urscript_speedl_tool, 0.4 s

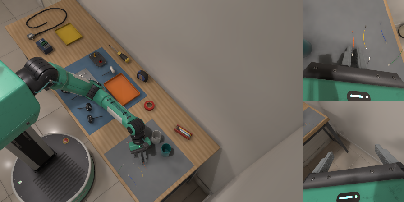R -460 1183 -58, 80 60 1, -3 5 -100, 110. L 13 1370 418, 19 78 -59, -95 0 -32, 12. Camera 1389, 4 87 50, 100 -4 0

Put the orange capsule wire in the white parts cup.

speedl(in_tool([-0.001, 0.001, -0.001, 0.00, 0.00, 0.00]), a=5) # right
rq_move(0) # right
speedl(in_tool([-0.009, 0.001, 0.015, 0.00, 0.00, 0.00]), a=5) # left
rq_move(227) # left
